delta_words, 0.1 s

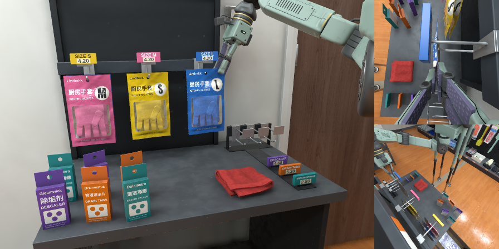R 111 43 849, -41 90 -12, -27 0 96, 1. Base. Camera 1056, 0 26 97, 100 2 0

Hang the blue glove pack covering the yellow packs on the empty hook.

R left 3 down 3 away 8 cw 1 close 1 B500500500
